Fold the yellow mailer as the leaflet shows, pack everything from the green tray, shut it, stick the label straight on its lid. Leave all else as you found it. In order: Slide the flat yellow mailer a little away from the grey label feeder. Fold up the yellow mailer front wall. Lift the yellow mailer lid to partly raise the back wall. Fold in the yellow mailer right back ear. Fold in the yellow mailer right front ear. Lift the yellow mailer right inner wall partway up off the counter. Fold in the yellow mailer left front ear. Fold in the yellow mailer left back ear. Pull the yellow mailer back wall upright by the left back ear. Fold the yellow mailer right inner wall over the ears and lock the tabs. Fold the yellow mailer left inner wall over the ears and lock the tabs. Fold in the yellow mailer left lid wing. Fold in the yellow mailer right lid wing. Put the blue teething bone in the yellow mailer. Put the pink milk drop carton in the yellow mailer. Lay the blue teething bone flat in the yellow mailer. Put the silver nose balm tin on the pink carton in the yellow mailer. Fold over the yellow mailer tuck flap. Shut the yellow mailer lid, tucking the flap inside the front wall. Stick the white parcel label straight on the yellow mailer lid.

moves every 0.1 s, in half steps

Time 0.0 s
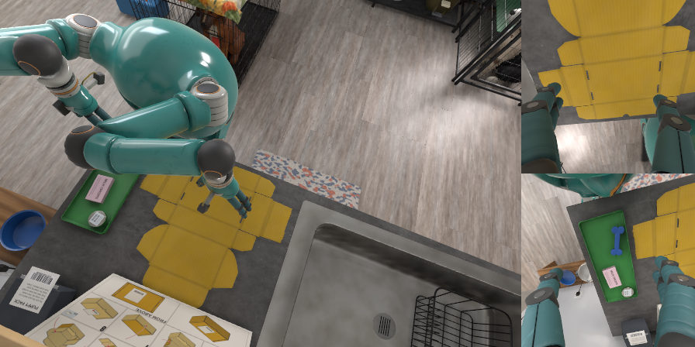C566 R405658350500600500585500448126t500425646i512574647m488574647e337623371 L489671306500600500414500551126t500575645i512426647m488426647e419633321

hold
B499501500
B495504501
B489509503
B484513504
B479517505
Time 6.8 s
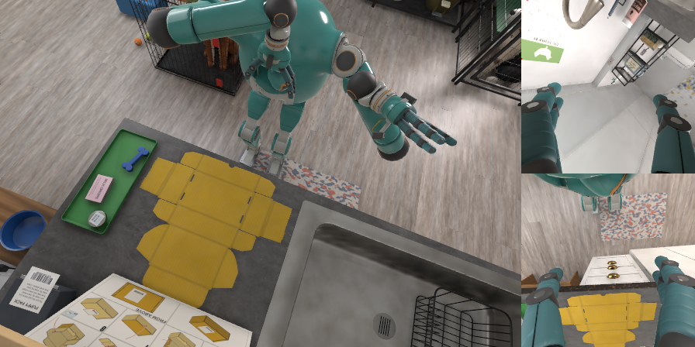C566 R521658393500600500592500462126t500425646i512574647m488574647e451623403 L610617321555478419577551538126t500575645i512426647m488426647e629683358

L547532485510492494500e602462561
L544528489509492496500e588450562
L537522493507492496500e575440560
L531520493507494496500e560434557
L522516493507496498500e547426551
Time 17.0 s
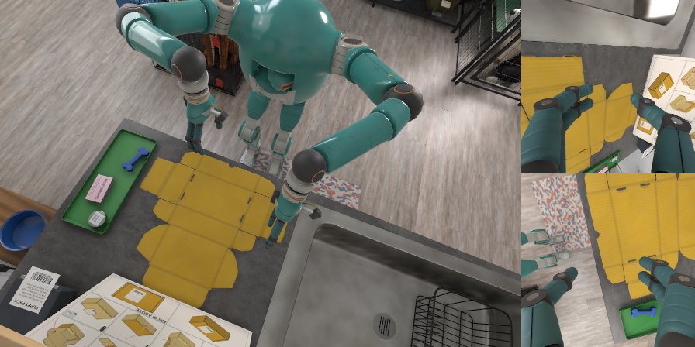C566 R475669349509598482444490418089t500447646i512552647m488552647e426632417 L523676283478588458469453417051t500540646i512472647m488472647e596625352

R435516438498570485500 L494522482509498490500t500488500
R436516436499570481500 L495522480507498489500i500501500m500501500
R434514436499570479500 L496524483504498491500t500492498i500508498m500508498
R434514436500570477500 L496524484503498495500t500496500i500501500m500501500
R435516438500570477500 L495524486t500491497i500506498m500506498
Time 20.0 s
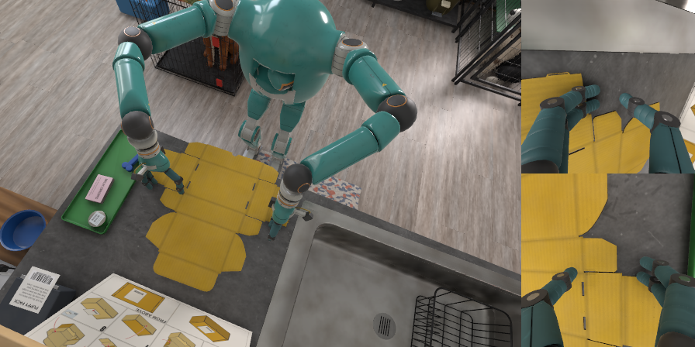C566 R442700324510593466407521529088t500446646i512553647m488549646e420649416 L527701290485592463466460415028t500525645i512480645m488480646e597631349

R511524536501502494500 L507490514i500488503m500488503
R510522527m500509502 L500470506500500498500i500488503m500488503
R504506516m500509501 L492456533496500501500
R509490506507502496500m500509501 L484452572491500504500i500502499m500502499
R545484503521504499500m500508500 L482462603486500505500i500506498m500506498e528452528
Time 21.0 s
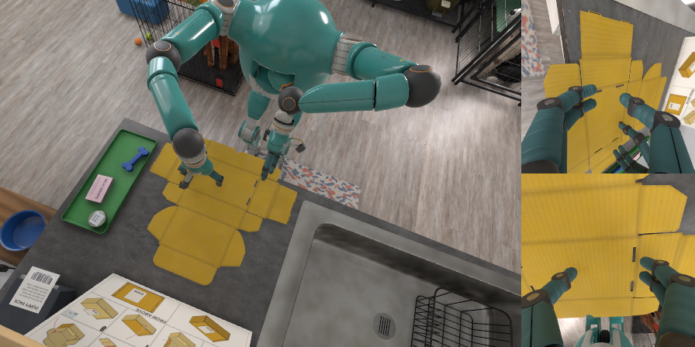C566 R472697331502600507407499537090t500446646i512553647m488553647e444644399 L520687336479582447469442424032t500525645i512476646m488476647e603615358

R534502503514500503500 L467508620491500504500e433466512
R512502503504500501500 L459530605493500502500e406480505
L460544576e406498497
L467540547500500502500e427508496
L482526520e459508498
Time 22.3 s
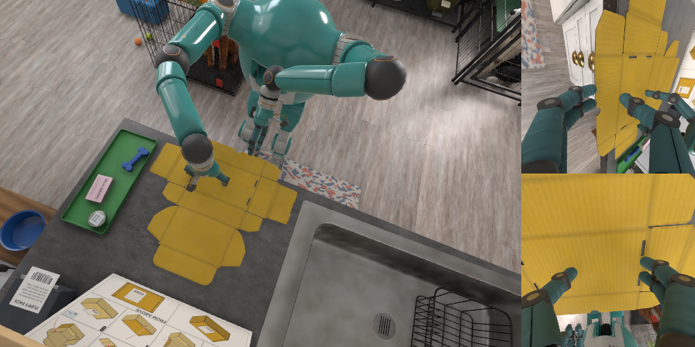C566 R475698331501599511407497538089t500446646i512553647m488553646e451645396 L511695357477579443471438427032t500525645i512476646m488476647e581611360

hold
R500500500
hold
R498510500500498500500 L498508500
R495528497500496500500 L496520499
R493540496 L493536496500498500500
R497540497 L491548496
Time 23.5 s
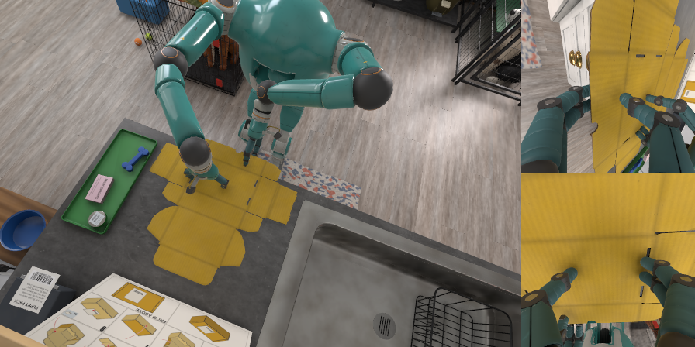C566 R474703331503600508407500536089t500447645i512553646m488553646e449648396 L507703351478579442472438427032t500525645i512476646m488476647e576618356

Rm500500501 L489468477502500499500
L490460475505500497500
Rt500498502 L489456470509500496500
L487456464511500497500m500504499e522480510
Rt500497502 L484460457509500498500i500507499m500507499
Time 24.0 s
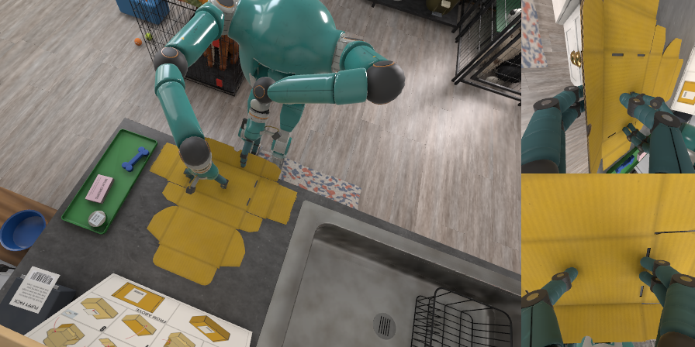C566 R474703331503600508407500536089t500447646i512553646m488553646e449648396 L505693345480583448470445422038t500525645i512470647m488470647e581614358

Rm500499501 L481470452504500499500i500509499m500509499
L480484448i500510498m500510498
L478496447496500501500i500510498m500510498
L480508449491500504500i500510498m500510498
Rt500496501 L483514454488500505500i500510498
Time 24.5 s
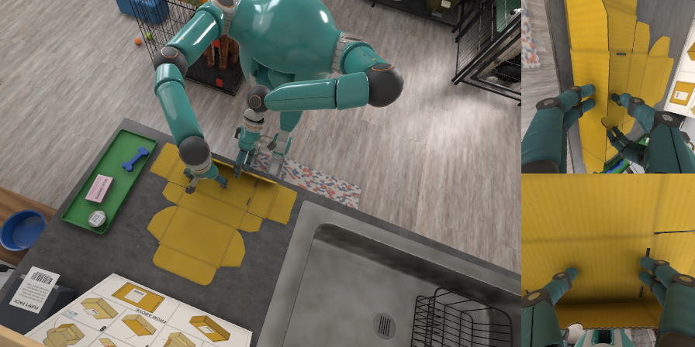C566 R474703331504600508407500536089t500447646i512553646m488553646e448648396 L500691334479582446470443424033t500525645i512475647m488476647e581616357

Rm500500502 L487518462488500505500i500509498m500509498
Rt500496500 L490518475e490504499
L494514482496500501500m500504499
Li500502500m500503500
Rm500501501 L494510482498498501500m500502500
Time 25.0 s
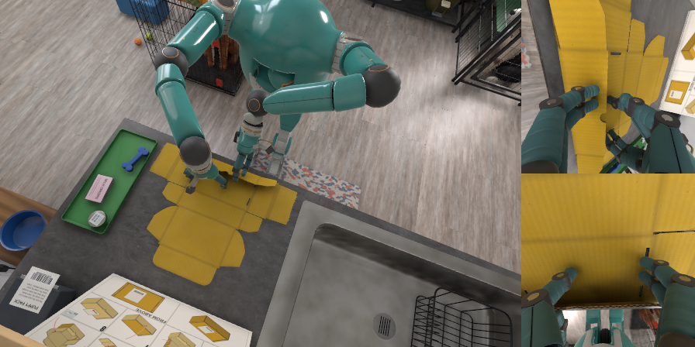C566 R474703331503600508407499536089t500446646i512552647m488552647e449648396 L499692332478579443471439426029t500525645i512480645m488479645e579617357

Rt500496500 Li500500501m500502501
Lm500501501
Ri500502500m500501500 Li500499501
Li500499501m500501501
Rm500502500 Li500498501
L496512484i500498502m500500502
Li500497502
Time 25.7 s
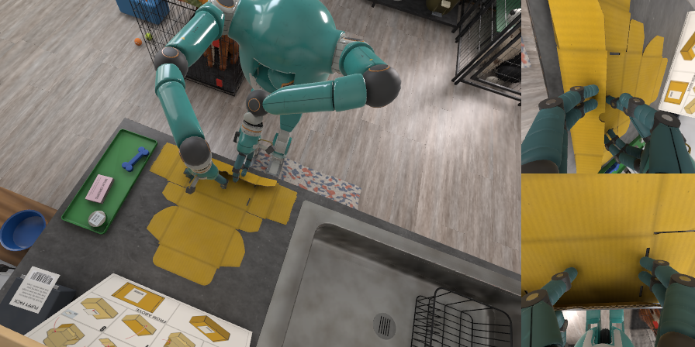C566 R474703331503600508407500536089t500446645i512553647m488552647e449648396 L499692332478579443471439426030t500525645i512479646m488477646e579617357

hold
Lm500500501
Rt500495500 Li500496501
hold
Lm500499501
Rm500502501 Li500495502
Rt500495501
Ri500503501m500503501 Li500495502
hold
Ri500503500 Li500495502
Rm500503500 Li500494502
hold
Rt500494500
hold
Li500493502m500499502
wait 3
Rt500493500
hold
Lm500500501
Ri500503499m500504500
Li500493502
hold
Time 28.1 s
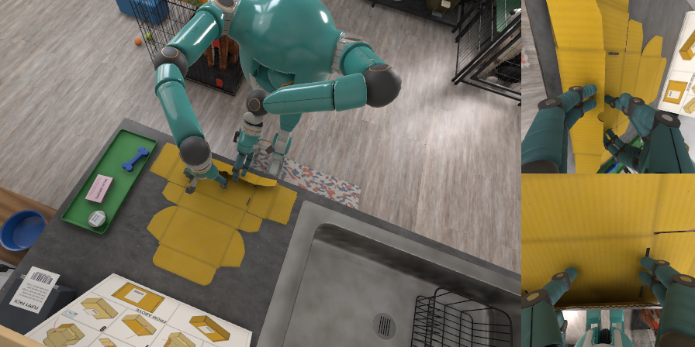C566 R474703331503600508407500536090t500446646i512554646m488553646e448648396 L499691331478579443471439426032t500525645i512476647m488476647e580616357

Ri500502500
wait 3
Rt500493500i500500501 Li500493501
hold
Rm500505501
Ri500499500
hold
Li500496501
Li500497501
Ri500499500m500506500
Lm500500501
Li500498501
hold
Ri500498501
Rm500507500 Li500499501m500500501
hold
Ri500498500 Lm500500501
Li500500501m500499500
hold
Rm500508500
Ri500497500
Li500500502m500499501
hold
Li500501501
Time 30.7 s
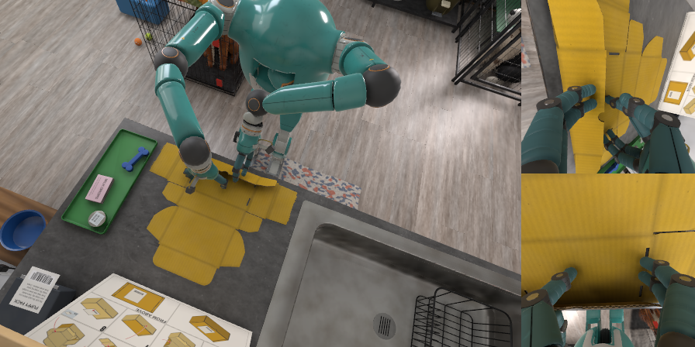C566 R474703331503600508407500536089t500446645i512552646m488552647e449648396 L499692332478579443472439426032t500525645i512475647m488477647e579616357

Rm500508499 Li500501501
Rm500509499
Ri500499500
Li500502501
Rm500505500 Lm500498501
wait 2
Rm500504501
Ri500500501
Rm500503501
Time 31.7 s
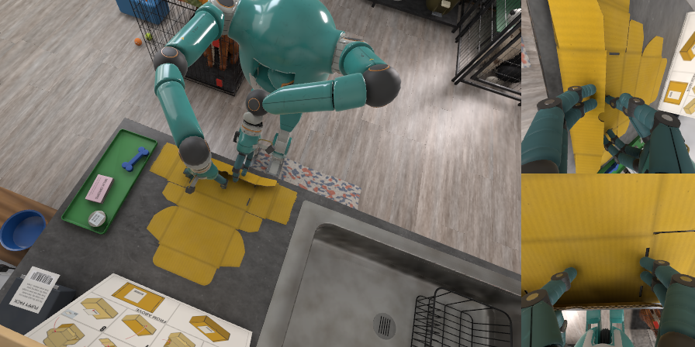C566 R474703331503600508407500536091t500446645i512552646m488555647e448648396 L499692332478579443472439426032t500525645i512475647m488477647e579616357

Rm500503500 Li500503501m500497501
Rm500502500
hold
hold
Rm500501500 Li500503500
Ri500501500
hold
Rt500494500m500500501 Li500504500m500496501
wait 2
Rm500499501
Rt500495500i500502501
hold
Rm500498500 Lm500495501
hold
Li500505500
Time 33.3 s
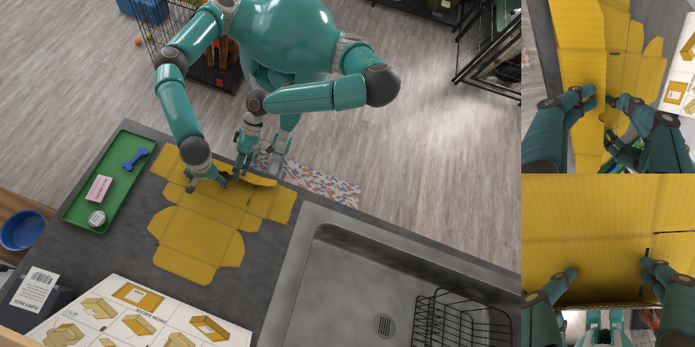C566 R474703331503600508407500536091t500445645i512552647m488555646e448648396 L499692332478579443472439426032t500525645i512475647m488476646e579616357

Rt500496500i500503500m500497500
Rm500497501
Rt500496501
Rm500496501
Rt500497501i500503500
Rm500495501
hold
hold
Rm500494501 Li500506500
Ri500504500
Rt500498501 Lm500496502
Rm500493501
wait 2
Rm500492501 L497512489502500499500
L499504496512500495500
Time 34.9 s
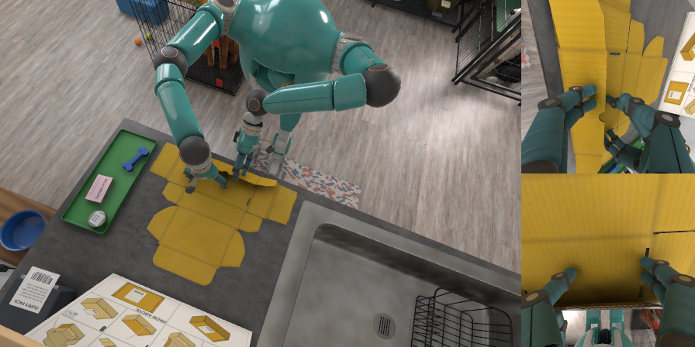C566 R474703331503600508407500536091t500446645i512553647m488555646e448648396 L499692332478579443471439426032t500525645i512476647m488476647e579616357

Rm500491501 L504498507523500491500
Rt500499501 L511496521532500488500
L515500531536500487500m500501499
R500544498i500505500m500490501 L512508534536500487500i500499500m500503498
R500538498 L511514530532500488500i500498500
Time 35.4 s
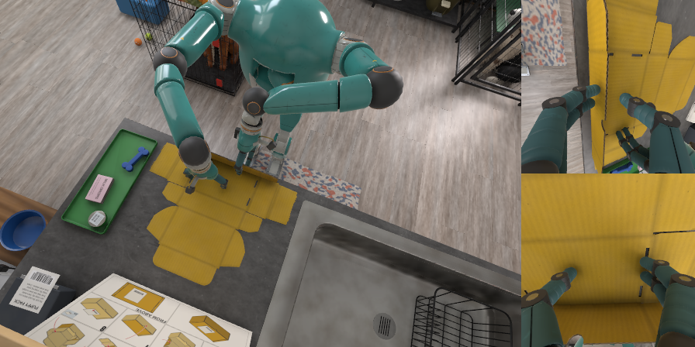C566 R474703331503600508407500536091t500446645i512553647m488555646e448648396 L502691340488594469466466412031t500525645i512481646m488474647e581617356

R500526498 L509516521525500490500i500496500
R502514499m500489501 L506512510516500494500i500496500m500501500
R502504499 L501506502
R500498500m500497500 Li500498500
Ri500502500m500505500
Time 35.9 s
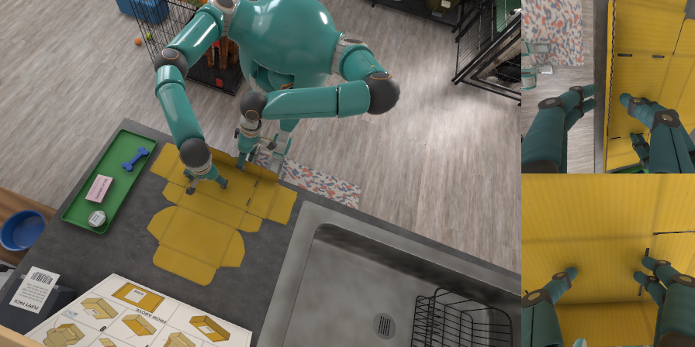C566 R474702331502599510407498536088t500445646i512556647m488545647e449647396 L504693343493598481465479409032t500525645i512477647m488476646e581619355

Ri500499500m500508500
Rt500501499i500497500m500507499
Ri500496500 L500504500
hold
Rm500501500 L500504500
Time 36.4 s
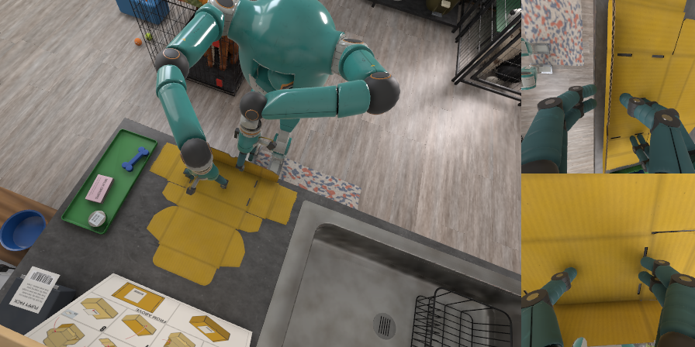C566 R474702331501599511407497536090t500446645i512553647m488552646e450647396 L504693343493598481465479409032t500525645i512476647m488476646e580619355

R500504500 L500506500
hold
hold
hold
R500508500 L500504500
R502516500 L502504499
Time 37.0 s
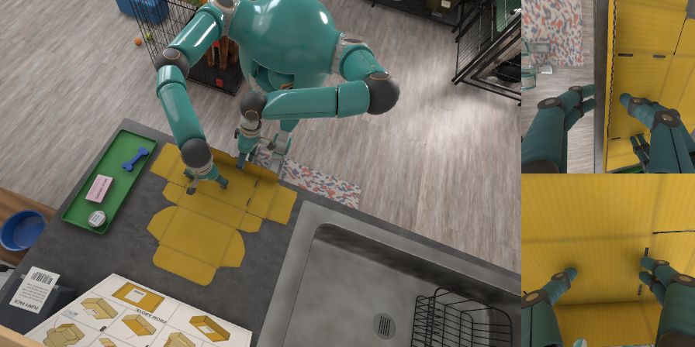C566 R474702331501599510407497536090t500446645i512553647m488553647e450647395 L504694343493598481465479409032t500525645i512476647m488476646e580619355

R500526500 L502504499
R500536500
R500540500
R500544500 L499502496498502501500
R500546500t500499501 L498500491488502505500
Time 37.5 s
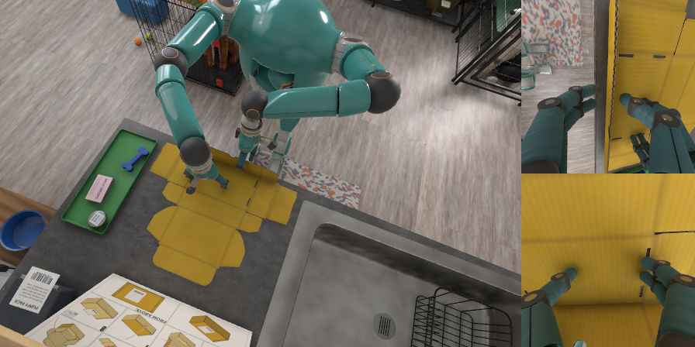C566 R474703331503600509407500536090t500447645i512554646m488554646e449648396 L504694343491597478464477409032t500525645i512476647m488476647e581619355

L497496489477500509500
Rt500499502 L495492486465498514500e506470516
L494488482459500516500
Rt500498502m500498501 L488492472465502514500
Ri500498501 L485500461479500509500
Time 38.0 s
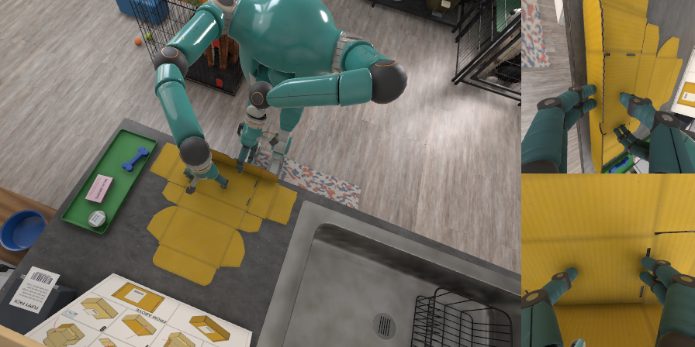C566 R474703331503600508407500536090t500447645i512554646m488554646e449648396 L502691339480585450469447421032t500525645i512476647m488476647e582614358

L483508454486500505500
L483516454489500503500
Rt500497501 L487520464491500504500i500502500
Ri500498501m500498501 L490518473491500504500
R500546500507500506500 L493514480i500503500m500503500
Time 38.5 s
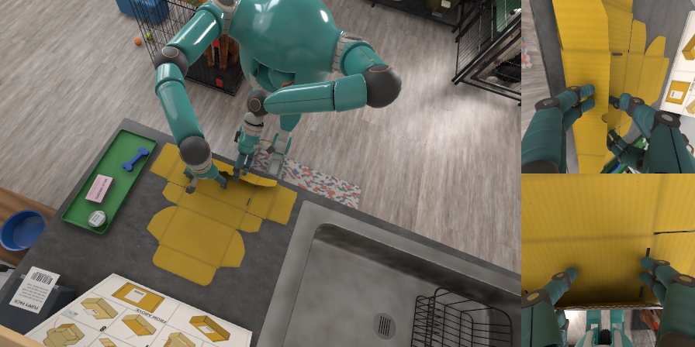C566 R474703331503600508407500536090t500446646i512553647m488553646e449648396 L500693332478579443471439426035t500525645i512473646m488474646e580617356

Li500504500m500504500
Rm500498501 Li500505500
Rt500497501 Lm500505500
Li500505500
Ri500498500 Li500506500m500506500
hold
Rm500498501 Li500507500
L493512480m500506500
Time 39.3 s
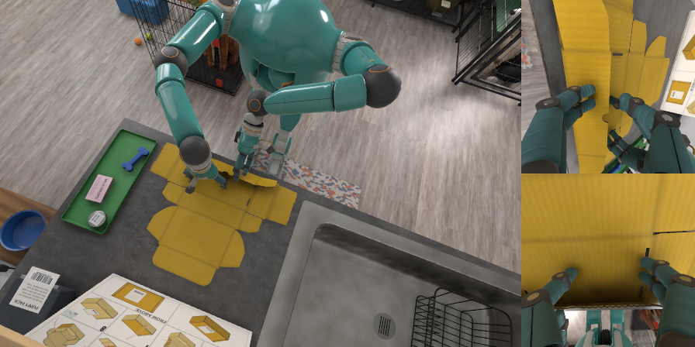C566 R474703331503600508407500537090t500446646i512553646m488553646e448648396 L500693332478580444470440426034t500525645i512474646m488474646e580617356

Li500507500m500507500
Rt500497500
Rm500499501 Li500507500
Li500507500
hold
Ri500499501 Lm500507500
hold
Ri500500501 Li500507499
hold
Rt500498501m500500501
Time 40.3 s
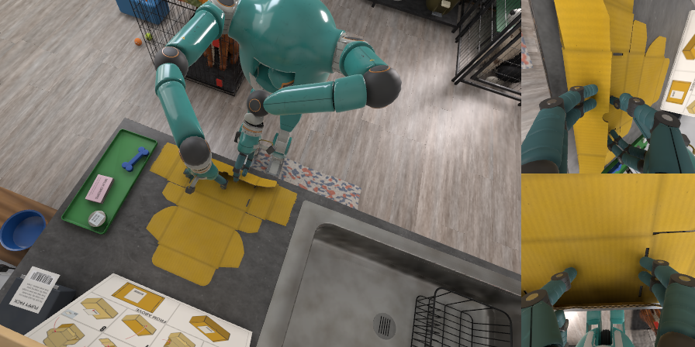C566 R474703331502600508407499537090t500446645i512553647m488553647e449648396 L500693332478580444470439426031t500525645i512479647m488475647e580617356

Li500502499m500507499
Li500496500
Li500495500
Li500495501
Ri500499500 Li500495501m500508500
hold
Li500496501
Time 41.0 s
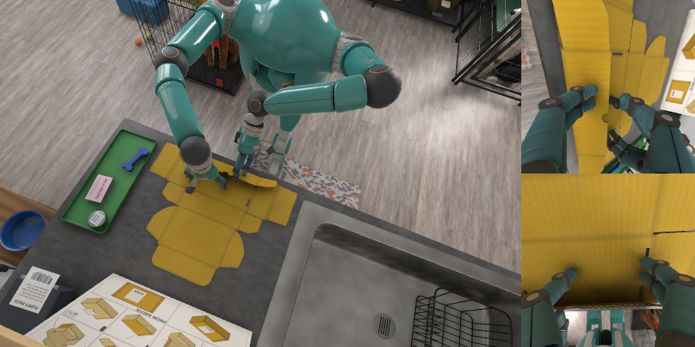C566 R474703331503600508407500537090t500446646i512553647m488553647e449648396 L500693332477579444470439426032t500525645i512477646m488475646e580617356

Ri500500499 Li500496501m500509500
hold
Rt500497501 Li500496501
hold
Ri500500501 Lm500510499
hold
hold
Rt500497500
Li500498501m500511499
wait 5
Rm500500501
Rt500497501
hold
Rm500501500 Li500499501
hold
Lm500510499
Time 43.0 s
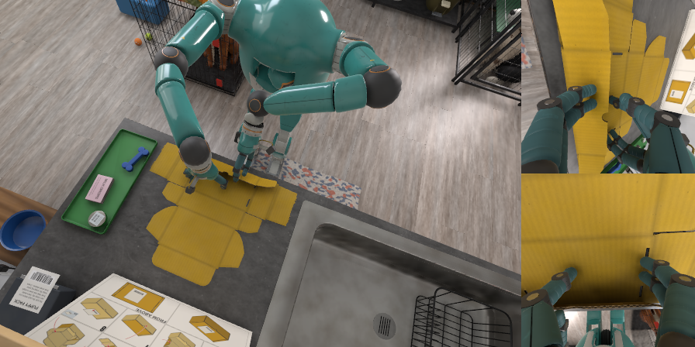C566 R474703331503600508407500537090t500446645i512553647m488553646e449648396 L500693332478579444470439426032t500525645i512476647m488477647e580617356

hold
hold
L496512483500498500500m500506499
L499506489507498498500m500503499e501496502
L502500499516498494500m500501500e503492505
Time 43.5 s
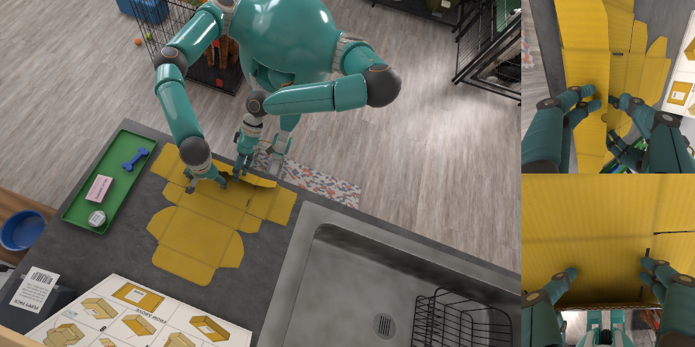C566 R474703331503600508407500537090t500446646i512553647m488553646e449648396 L500692332479582446470442424029t500525645i512475647m488484645e580616357

L509496513527498490500i500501501m500499500
L514496526535500486500m500496501
L514504535537500485500i500501499m500494501
R502544500t500496501m500500501 L512512534536500487500i500501499m500494501
R502534500 L508514525530500489500m500495501
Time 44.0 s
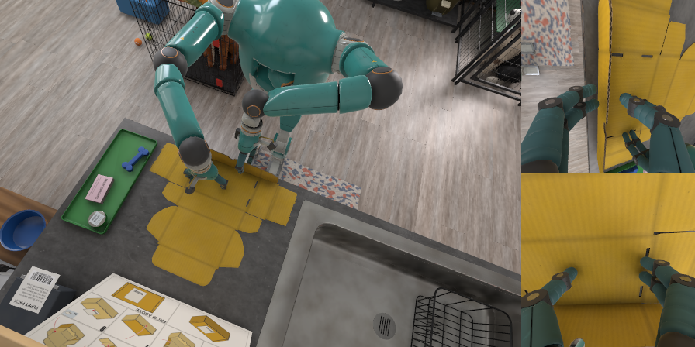C566 R474703331503600508407500537090t500446646i512553647m488553646e449648396 L504693341490596474465472410031t500525645i512476647m488479646e581617356

R502522500 L506512516520500493500
R502512500t500496500 L502508509511500497500
R502502500i500501500
R504500501
hold
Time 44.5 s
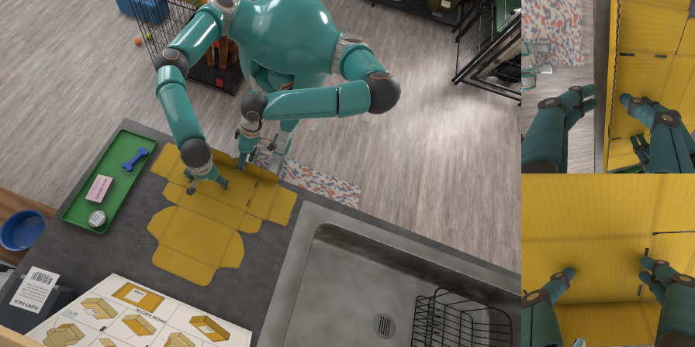C566 R474702331502599510407498536094t500443646i512553647m488553647e450647396 L504694343492598481465479409032t500525645i512476647m488477647e581619355

Rt500502500
Rt500503500
R498500500t500506500i500496500m500498500 Lt500497500i500504500m500505500
R500484500t500512500i500488500m500490500 L503502497t500496500i500505500
R498464501499502498500t500511500 L503502495500502500500t500496500i500505500m500506500
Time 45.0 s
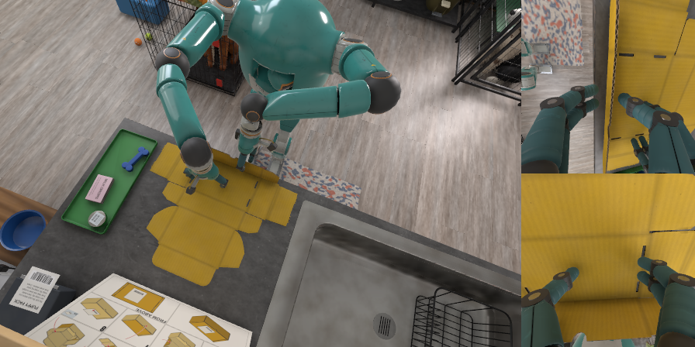C566 R474699331501599511407497536079t500451646i512547647m488548647e451646395 L504694343492598481464479409025t500522645i512480647m488480647e581619355

R485450500492508490500t500508500i500488500m500490500 Lt500496500i500505500m500506500
R473446501484514481500t500505500i500488500m500489500 L501502496t500496500i500505500m500506500
R464452503479516476500t500504500i500488500m500489500 Lt500496501i500505500m500506500
R460464504478518474500t500505500i500488500m500488500 Lt500496501i500505500m500506500
R460470502478520472500t500510500i500489500m500488500 Lt500496500i500505500m500506500
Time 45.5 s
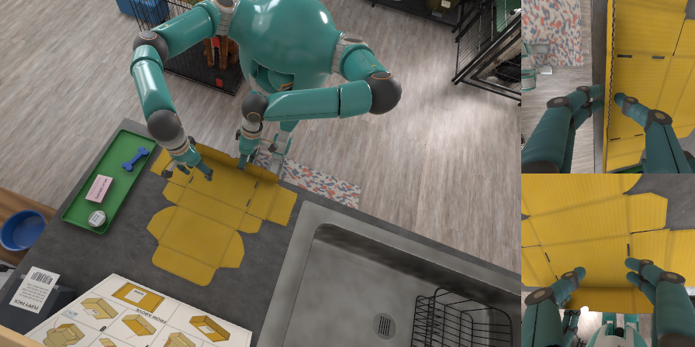C566 R466687331520598492415521547055t500460646i512530647m488533647e436642404 L505694342492598481464479409012t500517646i512486647m488488647e581619355

R460472502478520472500t500511500i500495500m500494500e431500553 Lt500494500i500505500m500506500
R460472502478518474500t500512500i500496500m500494500 Lt500494500i500505500m500506500
R460472502478520474500t500502499i500497499m500496499 L501500502t500495500i500505500m500505500
R460476502478520472500t500507498i500492498m500490498 L506498516500502498500t500494500i500505500
R461474500476518471500t500503499i500498499m500497499 L513490530502502499500t500496498i500502499m500503498
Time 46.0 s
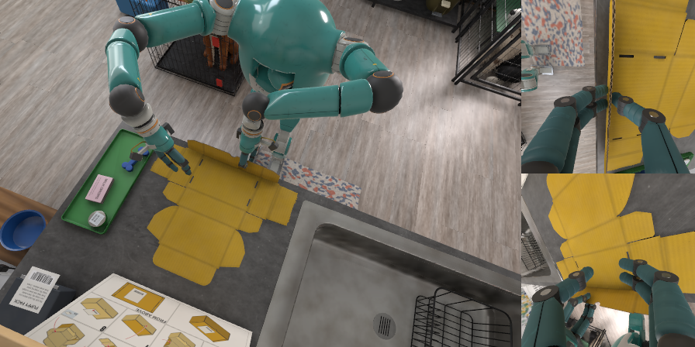C566 R456678331540586467433552554033t500472645i512522646m488522646e418644420 L506693344492598481463480409000t500510646i512493647m488493648e582618355

R457478497478518474500t500510498i500495499m500495499 L520478544507500498500t500491495i500506497m500509496
R452486492480518474500t500501501i500503501m500503501 L523464547512498495500t500485492i500510494m500514493
R446508478483516479500t500503500i500499500m500499500 L512446532516500494500t500484491i500512494m500515493
R441532464489510487500t500498501i500503501m500503500 L502434509520500493500t500484492
R445548455495504495500 L498428493523500491500
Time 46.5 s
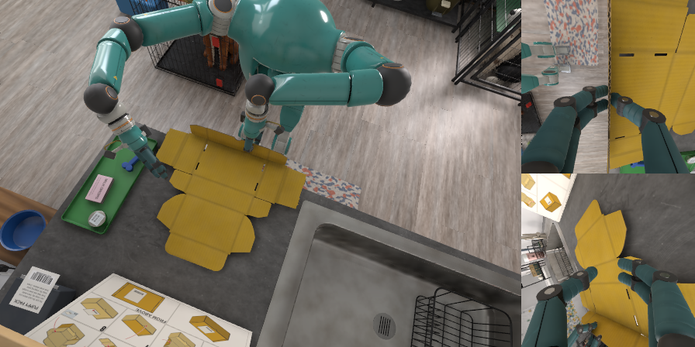C566 R442680325548571449451570552029t500476645i512522646m488522646e411651429 L509679352497600495463494407000t500509645i512494646m488495647e585614357

R454552453 L497428489521500491500e477488511
R464544464 L496440491517500492500
R475534477i500501500 L495458495512500495500
R489528487 L497478497507500498500
R500534492
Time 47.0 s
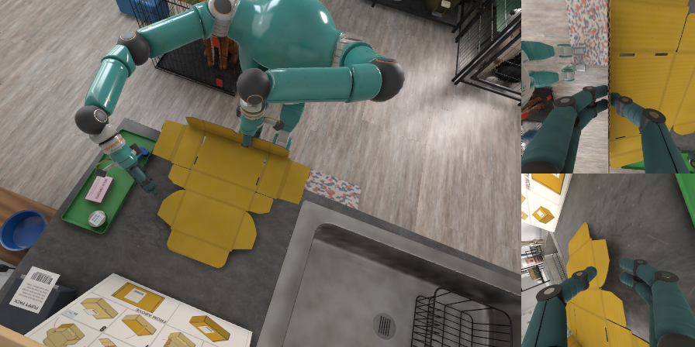C566 R435690318548571449452570552032t500475645i512524646m488524646e415658421 L508668351502600507462507408000t500509645i512494646m488495647e580612359

R507546496
R511552497
R522544493
R535526486 L500502500
R541514484 L503514503496500501500
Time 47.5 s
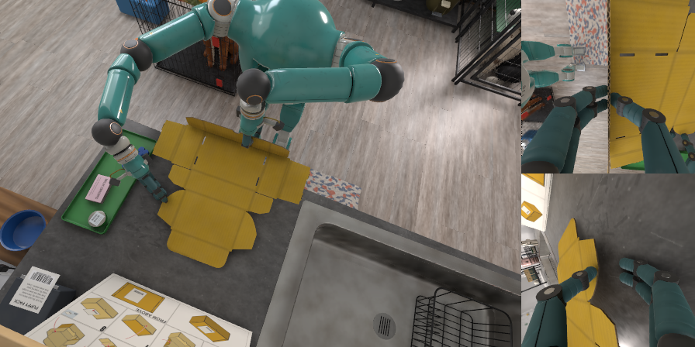C566 R440700315548571449451570552031t500475645i512523646m488524646e416663420 L508668351502600506463507408000t500509645i512494646m488495647e580613359

R541504484 L504528507491500502500
R535504486m500501501 L505542512488500505500
R525504490 L507554514486500507500
R514504495 L508560517484500506500
R507504498i500501501 L508558518483500508500
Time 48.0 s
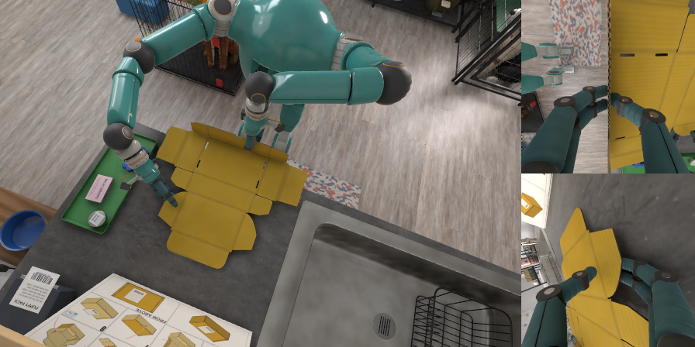C566 R447700313548571449451570552031t500475645i512523646m488523647e419663417 L510681354497600493463493408000t500509645i512494646m488495647e584613358

L506558516483500508500e512498501
L507556514484500506500
Ri500501500 L505544514486500505500
Rm500502501 L503532511491500504500
Ri500502500 L503518505
